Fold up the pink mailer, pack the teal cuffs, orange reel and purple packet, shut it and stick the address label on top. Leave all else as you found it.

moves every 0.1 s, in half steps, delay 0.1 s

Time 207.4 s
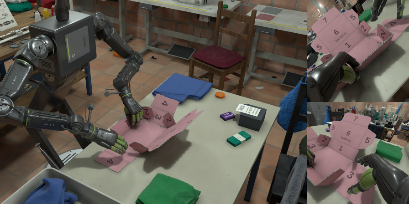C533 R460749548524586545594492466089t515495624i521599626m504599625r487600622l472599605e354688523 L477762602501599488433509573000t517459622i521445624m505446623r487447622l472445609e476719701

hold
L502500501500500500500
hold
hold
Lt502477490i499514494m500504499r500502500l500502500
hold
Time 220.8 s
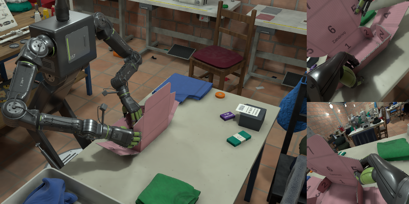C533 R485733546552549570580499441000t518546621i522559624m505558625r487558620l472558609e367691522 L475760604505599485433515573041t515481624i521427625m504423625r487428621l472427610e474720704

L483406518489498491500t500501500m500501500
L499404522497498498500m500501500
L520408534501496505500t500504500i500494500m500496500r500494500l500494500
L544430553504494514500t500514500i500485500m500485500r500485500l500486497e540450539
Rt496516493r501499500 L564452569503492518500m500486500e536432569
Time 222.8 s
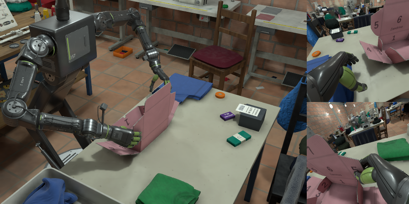C533 R485733547552549570580499440000t518547621i522559624m505558625r488558620l472558609e367691522 L512750661479588457415505552079t515501624i521406626m504407625r487405621l473406607e471672753

Rt494515492i499487495 L470490460502496489500t500498500m500502500r500502500
L462472450500494484500t500495500l499497499
L459470447498494480500t500504500i500498500m500498500r500498500l499494498
L459468447493494475500e465564493
L461470448492496470500t500507500i500496500m500495500r500496500l500495498
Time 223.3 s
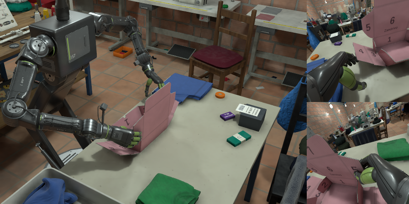C533 R485733547552549570580499440000t518546621i522559624m505558625r488558620l472558609e367691522 L504749651490589456414515549073t515496624i521407626m504408625r487407621l473408608e466685752

L460476449491492467500r500497500
L458484448490486469500i500498500l500498499
L458492448494480471500
L456500447499474474500t500499500
L460504449501470478500t500494501i500503500m500501500l500499500e400600413
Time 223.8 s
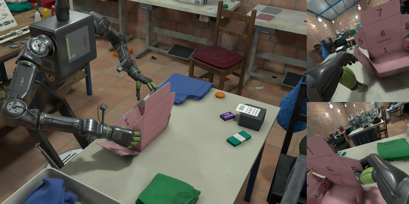C533 R485733547552549570580499440000t518546621i522559624m505558625r488558620l472558609e367691522 L495744638517585450417539539085t515503624i521403626m504403625r487403622l473403606e447711744

L464504450504472481500t500492501i500504501m500502500e410580407
L474502457505478487500t500501500i500501500m500501500e430554418
L479502467505482491500e450534434
L489502482i501499499e475518463
L499500495501498498500e494506487
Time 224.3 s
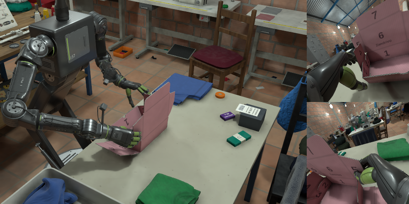C533 R484733547552549570580499441000t518546621i522559624m505558625r488558621l472558609e367691522 L486744626543581461418553519081t515500625i520404626m504404625r487403622l473403606e425730723

hold
hold
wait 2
Rt493515492m500490495 L503500499
Li500500501
L503500499
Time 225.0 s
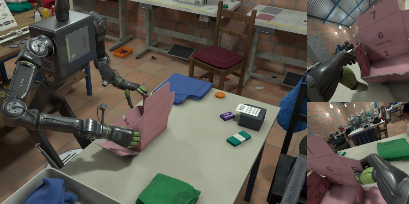C533 R484733547552549570580499440000t517546621i522559624m505558625r488558621l472558609e367691522 L486745625544581461418554519083t515502625i521404625m504404625r487403622l473403606e424731721

L503500499
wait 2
R499518506500498507500 L509500492502500497500t500496500i500503500m500505500r500505500l500506503
R499518506502498508500 L517502482502500492500
R499516506504500509500 L519502479501502491500i500503500m500505500r500505500l500502501
R499516506506500510500 L519500479501502491500t500497500i501503500m500503500r500504500l500502501
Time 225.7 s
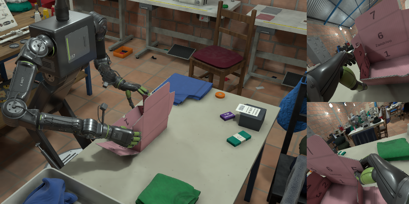C533 R485733547551549570581500441000t517546621i522558624m505558625r488558620l472558609e367691522 L488745623547580462419556519076t515499625i520407626m504408625r487407621l472407608e425732719

R499516506505498512500 L521500480502502489500t500497500i501503500
R499514506505498512500r500500501 L518502480502502492500t500501500i501508500m500505500r500505500l500504501
R500514507506498513500 L509502484504508493500i501503500r500505500l500505501
R501512505506498513500 L499502490507514495500t501502500i501497500m500505500r500505500l500504500
R501512505506498510500i499489496r500497499 L495504493511522497500t501488500i502502500m500501499
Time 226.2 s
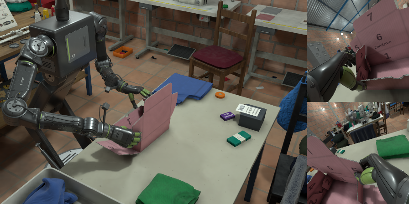C533 R485733546548550572580508441000t516545621i522558624m504558625r488559621l472558609e368690521 L492745618552577462425562522070t514499625i519413626m504414625r487414621l473412609e428733715

R500512507506500510500 L494502490514528499500t501477499i502510500m500503499
R500510507506500510500 L493504489519528499500t502468497i502517500m500505499
R500510507504498509500 L492504491521528500500t501482499i501512500m500503500e562480520
R501510505503498506500t497518491i499491496m500491496 L493504492522524506500t500488498i501516498m500509500r500507500l500507500
R500510504503500506500 L495506493523520508500t500497499i501510499m500510500r500513500l500513500
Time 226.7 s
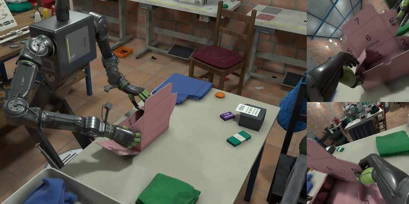C533 R485732547545550574580515441000t515544622i521557624m504558624r488559621l472558609e370689521 L491746616546581463433558546042t515477624i520420626m504420624r487416621l473414609e439730721

L497506494519514507500t501501499i501506499m500508500r500513500l500513500
L498504496515510506500t501500500i501503500m500504500r500509500l500509500
Lt501498500i501503500m500503500r500505500
L497504501503502502500t500501500i500498500m500496500r500491500l500491500
Lt500503500i500496500m500495500
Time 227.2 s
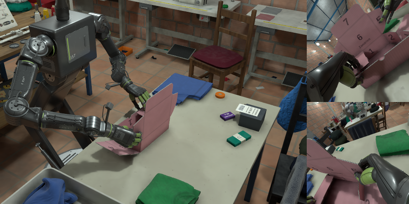C533 R485732547545549575579517441000t515544622i521557623m504558624r488559621l472558609e370689521 L490747615538588471437547561033t515476624i521428625m504428625r487432622l472430609e450727720

Lt500505500
Lt500507501i500495501m500497501l500497500
Lt500506501i500496501
R497512505 L503500502502502501500t500509500i500491500m500494500r500495500l500495500
R497514505 L508500507507510504500t500506500m500493500
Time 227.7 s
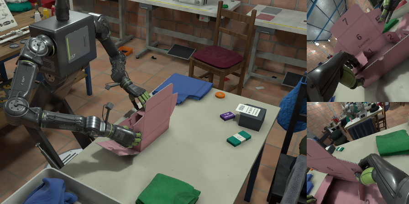C533 R485732547545549575579517441000t515544622i521557623m504558624r488559621l472558609e370689521 L489747615537588471437547562044t515482624i521423625m504423625r487422622l472419609e450727720

R498516503t498518491 L513498510512518507500t500507500i500494500m500491500r500494500l501497500
L515498513513526510500i500497500l501498500
L515498513511534509500m500498500l500498500
L514500512510538506500m500501500l500498500
L511500509507538504500i500502500
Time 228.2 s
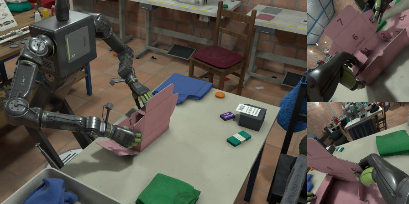C533 R485732546545549575579516441000t515544621i521557623m504558624r488558621l472558609e370689521 L492747617527592473448538577064t515492624i521412625m504413625r487415622l473413609e463718725

L512500507505538503500
L512500507502540504500t500498500i500501500r500501500l500502500
L514500504501540505500t500493500i500504500m500501500
L515500502500538507500t501488499i500506500m500503500
L514502499499532506500t501486499i500508500m500504500
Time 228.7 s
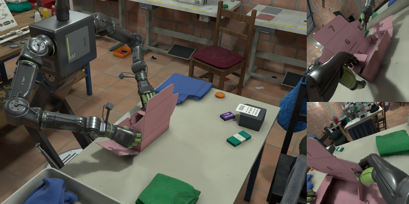C533 R485732546545549575579516441000t515544621i521557623m504558624r488558621l472558609e370689521 L495747619514594470478533592061t515490624i521412625m504414625r487415622l473414609e479701731

L514502496499528506500t500505500i500503500m500501501
R494514506 L511502497499526506500t499500501i500505500m500504501r500505500l500505500
Rt499518491r500497499 L513502498497522505500i500505501m500504501
L512504495498518503500i500505500m500505500r500505500l500504500e516486484
L508504493498518503500i500505500m500505500r500505500l500504500e498522487
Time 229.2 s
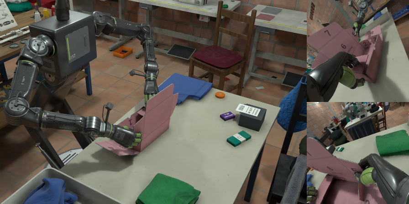C533 R485732546545549575579517441000t516544621i521557623m504558624r488558621l472558609e370689521 L498747618501594465501535594047t515482625i521420625m504419625r487419622l473419609e491684727

L508504491496526507500i500504500m500505500r500505500l500504500e488546484
L511504488492532509500t500498500i500501500m500500501r500506500l500505500
L515506486491538508500t501489498i500505499m499501500r500505500l500504500
L513506485493540505500t502478495i500511498m500504500l500503500
L510506483495540501500t502473492i500515497m500507499l500502500
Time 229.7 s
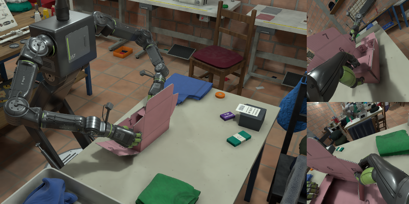C533 R485732546545549575579517441000t516544621i521557623m504558624r488558621l472558609e370689521 L502747616489592462519540590040t515480625i521425625m505424625r487426622l473424609e489694721

L509506484498538499500t501482494m500507499r500503500l500504500
L506506485499534497500t500493498i500506499m500504499r500505500l500505500
L502504485500526496500t497503501i500500501m500500501r500504500
L498504487501518498500t495505502i500498501m500497502
L496506491501508498500t495505501i500497501m500498501
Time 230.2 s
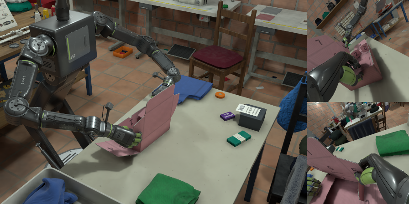C533 R485732546545550574579517441000t516544621i521557623m504558624r488558621l472558609e370689521 L506747613477590464548543577019t519467622i521434624m504430624r487433622l473431609e493697707

Lt499503501m500499500
R496514507 Lt500503501i500498500
Lm500499500
L493506500504502500500t501496499i500502500m500501500
Ri499492497m500492497r500497499 L493510500509502496500
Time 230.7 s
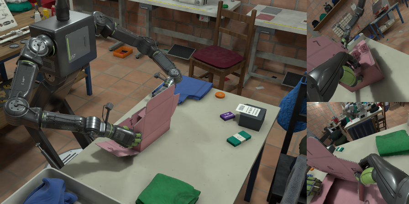C533 R485732546545549575579517441000t516544621i521557623m504558624r488558621l472558609e370689521 L506748612477591465551542575029t515473624i521430625m504428625r487433622l473431609e493697705

L493514500510502494500r500501500
L493516500513500494500
L493520500514500492500
L493520500514502492500
L493520500516502493500t500497500i500503500m500502500r500501500l500502500e508490491
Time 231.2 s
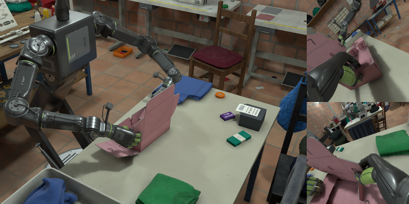C533 R485732546545549575579516441000t516545621i520557623m503558625r487558621l472558609e370689521 L506750612482594472553533578024t516470623i521432625m504429625r487433622l473431609e494696704

L493520500515500495500e508488491
L493518500513500494500
L492514502t500497499i500503499m500502500l500502500
Lt500496499i500504499
Lt500494499r500502500
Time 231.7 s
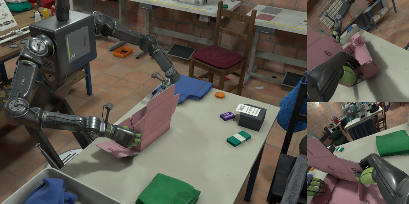C533 R485732546545549575579516441000t516545621i520557623m503557625r487558621l472558609e370689521 L506752612488597481555523581021t515469623i521433625m504431625r487433622l472433609e496693703

Li500504499
Lt501493498i500505499m500502499
Lt501492498i499506499m500503499r500503499l500501500
Lt501492498
L491510499507502500500t500497499i500502499m500501500r500501500
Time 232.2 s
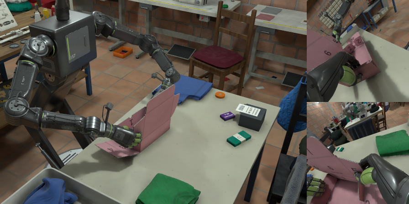C533 R485732546545549575579516441000t516545621i520557623m503557625r487558621l472558609e370689521 L506752612488597481555522581018t515467623i521435625m504432625r487433622l472435609e496693703

L489512498512502495500t500501500i501499500m500499500r500499500l500499500
L489516496517500491500
L488520493521500487500
L490518494525502484500
Rt499519491m501492497r501496498 L489518496525502484500
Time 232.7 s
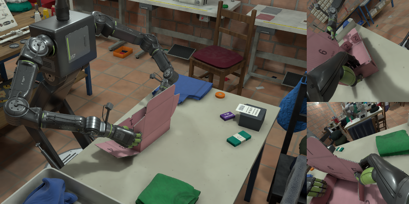C533 R485732546545549575579516441000t516545621i520557623m503557625r487558621l472558609e370689521 L506755612495600492556510582022t515470623i522433625m504432625r487432621l472434609e498691700

L489516496521500487500t501497500
L490514497515500490500t501501501i499500500m500499501
L492508498509502496500t501489498i499505499m500502500
Rr500498499 L495504501502504501500t502478492i499510497m500505498r501502500
L497502505495506504500t503471489i500514496m500507498r501503499
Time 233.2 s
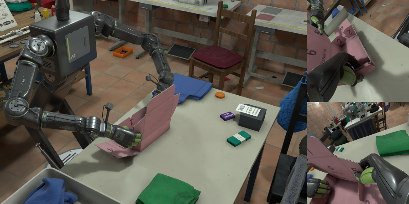C533 R485732546545549575579516441000t516545621i520557623m504557625r488557621l472558609e370689521 L505758611505600507556491582024t515472624i521433625m504431625r487432621l472434609e499688694

L496498502493508505500r500503499
L496496502494508506500i499514496m500507498r500503499l500501500
L498496503494506506500
L499496502494506506500i499515495
L497496501495506504500t501477491i500515495m500507498r500502500l500502500
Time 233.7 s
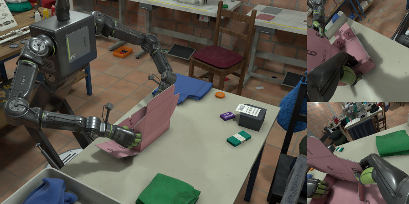C533 R485732546545549575579517441000t516545621i520558623m504558625r488558621l472558609e370689521 L506758612502600503561497579014t516464623i520436625m504435624r488435621l472435609e499689695

hold
hold
Lt500479491i499514495m500505498r500501500l500502500
Li499513496m500504499r500501500l500502500
R496514507501498505500 Lr500501500l500502500
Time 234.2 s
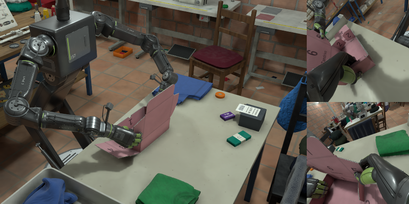C533 R485732546545549574579516441000t516545621i520558623m504558625r488558621l472558609e370689521 L506758613500600501563499577004t517460622i521440624m504440623r488437621l472437609e498690696

Lt500480491i500513495r500501500l500502500
Lt500479491i500513495m500504499r500501500
Lt499480491i500512496r500501500
L494500494501500498500t498485494i499509497m500502500
L494504494505502496500t497488496i499507498m501501500
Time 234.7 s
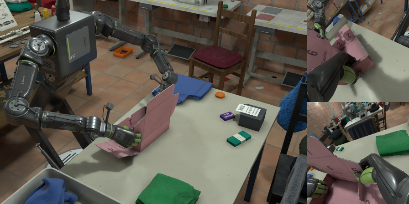C533 R485732546544550575579517442000t516545621i520558623m504558625r488558621l472558609e370689521 L506758613500600501563499578004t516460622i521441625m504441624r488439620l472440609e498690696

Ri500492498 L494508494506502494500t497491497m501500500
L494512494506500494500t497492497i500506498r500499501
L494516494507500495500t496493497i500505498m500499500
L496518495507500495500t497493498i500503499
L495518497507500495500t498493498r500501500
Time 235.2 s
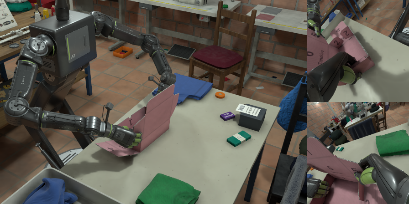C533 R485732546544549575579517442000t516545621i521558624m504558625r488558621l472558609e370689521 L506759613505600506563492577006t514462623i521442624m505440624r488438621l472440609e499689694

L495516497508502493500i500502500
Lt500493498
hold
Li500502499
L496504500
Lt500494498
L494498499t500497499i500501500
L494488499t500501500i500499500m500499500r500499500l500499500e504490500
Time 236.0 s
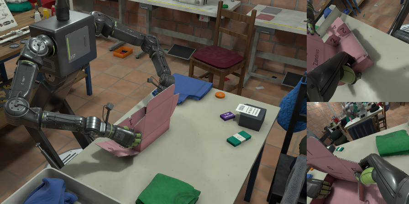C533 R485732546544549575579517442000t516545621i521558624m504558625r488558621l472558609e370689521 L506762613509599511563486576007t513463623i521441624m504440624r488439621l472440609e499689691

L496464500496496502500t500503500i500497500m500497500r500497500l500497500
R495514509 L499432502492492507500t500504500i500496500m500495500r500495500l500495500
L501412505487490511500t501510500i500492500m500494500r500493500l500489500
L503408511482490515500t502509501i500493501m500495501r500494500l501491500
L510432522479492516500m500496501l500494500
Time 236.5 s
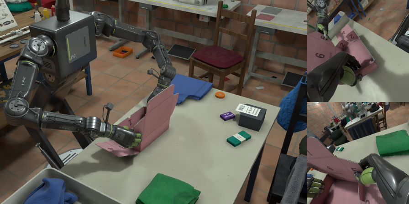C533 R485732546544549575579517442000t516545621i521558624m504558625r488558621l472558609e370689521 L506747612503600504559496581022t513471624i521434624m504434624r488433621l472432609e500685697

L517470531477496517500i500498501
L514504529483498513500
L509522517491498508500e493512512
L501526505
L501524503
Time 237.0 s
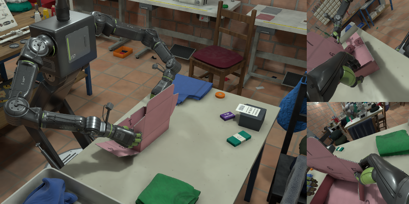C533 R485732546544549575579517442000t516545621i521558624m504558625r488558621l472558609e370689521 L508743617492599489556514582029t514475624i521431626m504431625r488430621l472428609e498686707

L499522502
L501526503i500499500
L501528503m499499501
Lm499498502
Li500498501
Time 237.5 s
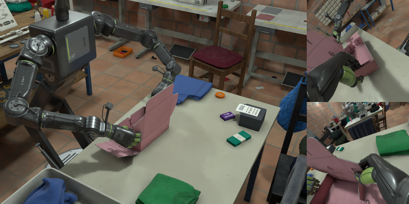C533 R485732547544549575580517442000t516545622i521558624m504558625r488558621l472558609e370689521 L508745617491599487556516582028t514475624i521432625m504432623r488430621l472428609e498687706

Lm499497503
Li500497501
Lm499496504
L500520504t501508500i500489501m499488504r500493500l500493500
L501498505t501516500i499478500m499481503r500488501l501487500
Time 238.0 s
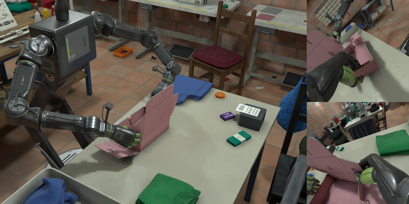C533 R485732547544549575579517442000t516545622i521558624m504558625r488558621l472558609e370689521 L508745617491599486556516581028t514475624i521432625m504432624r488430621l472428609e498687706

L497474498505500499500i499477499m499479503r500488500
L481454473507502495500t500508500i500491499m500479501r500491500
L467448449511502493500i501502500m501497499l500497500
L452470426515502490500i501505501m501504499r500498500e519474435
L447498419515500490500m500506499e515484418
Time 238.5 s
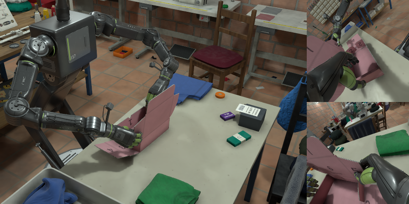C533 R485732546544549575579517442000t516545621i521558624m504558625r488558621l472558609e370689521 L504737610495600494557508582064t515491624i521413625m504411626r488415622l473414610e500684703

L455532430512500491500i500502500e504504424
L469560450508500493500m500502500e494524439
L482580476e488536461
L494584494
L500574504
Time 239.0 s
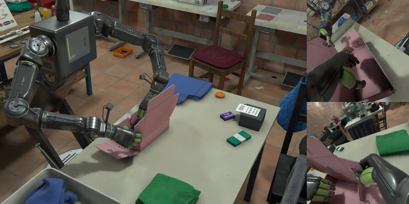C533 R485733546544549575580517442000t516545621i521558624m504558625r488558621l472558609e370689521 L495751596500600503557498582060t515491625i521416625m504416626r488415622l473413610e500686685

R496514507500498504500 L501554503
R500512504500490504500 L502542501
R503510502501480505500 L500532500
R507508500501472505500 L499528502
R509504501501468503500 L501530505
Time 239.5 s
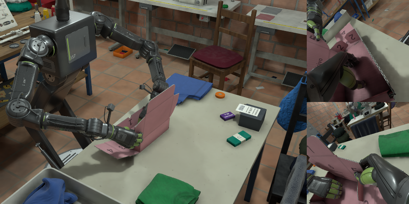C533 R486732546537550579584518449000t516545622i521558624m504558625r488558621l472558609e372690522 L495763596500600501557499582058t515491625i521417625m504418625r488415622l473413610e497693683

R511502502501472503500 L500532507m500496501
R511500502501478503500t500514494i500493498m500493498r500499500l500499500 Li499497501
R508500502t500504498i500498499m500498499r500501500 Lm499495501
Rt500499500i500501500m500502500r500502500l500502500 Lt499498500
Rt500497500i500504500m500504500r500504500l500505500 Li498495500m499494501
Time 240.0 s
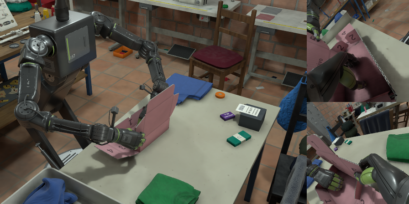C533 R486732545522550584592518465000t516543622i521558624m504558625r488557621l472557609e379694524 L495763595500600500557500582059t516492624i522418625m504418625r488415622l473413610e497694682

Rr500503500 Lt499497500
Li498495500
Ri500498500
Li498495500
Li498495501m500495502
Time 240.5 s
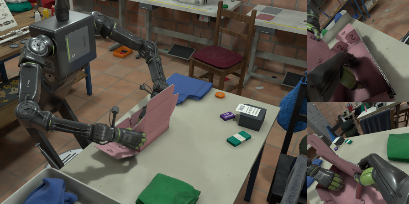C533 R487732546521550584592519466005t515540622i521560624m504561625r488561621l472562609e380694524 L495763596500600500557500582059t515491624i522417625m504416625r488415622l473413610e497694682

Li498494501
R499496495t500491501i500506501m500507500r500506501l500509500 Lt499498501
R487486479t500476502i500519501m500519500r500517501l500517501 L500532507504500498500i497494500
R474474462t500465502i500525501m500524500r500524502l500529499
R461468452498506496500t500472501i500525500m500518500r500524500 Lt498498500
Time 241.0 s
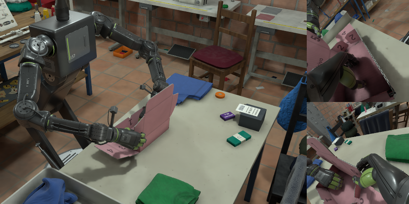C533 R485730543521550584592519466033t515525624i521572626m504574626r488573622l472575610e379693523 L495763596500600500558500582060t516490625i520415626m504416625r488415622l473413610e497694683

R450466446496514491500t500483500m500513500r500516499l501512497e433470484 Lt498498500i500497500m500498501
R444468445495524485500l501504499 Lt499494500i501502500m500501500
R441472450490530485500 Lt499492500i501503500m500502500
R446480466483530490500l501500500
R457486487477524496500t500501500i500499500r500497500l500498501
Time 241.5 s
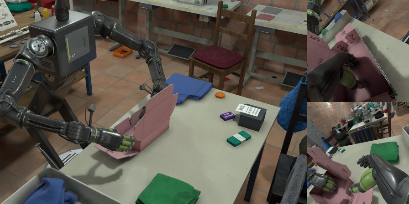C533 R471722528542553574585507447075t515501625i521592625m504592626r488593621l472594607e359686521 L495763595500600500557499582061t517492625i520414625m505417625r488415622l473413610e497694682

R477496512477516503500t500506500i500497500m500498499 Lt499492499
R493504528480508511500t499500500i500499500m500500499e492454491 Lm499500500
R502508536481504517500t500505500i500497500m500498500 Lt499493499
R504512541479502520500t500499500i501500500m500499500 Lt499496500
R505516547476502521500
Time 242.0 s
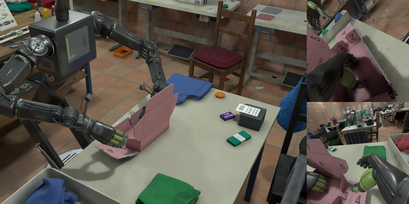C533 R466723533544569557579501438069t515505625i521589625m504590625r488590621l472592608e351673519 L495763595500600500557500582059t516490624i520414625m504417625r488415622l473413610e497694682

R506518550474504522500i500501500 Lt499498501m500499501
R508520555470504524500 Lt499499501
R508518558469504526500 Li501501500
R509518561469502526500
R507530557472502525500
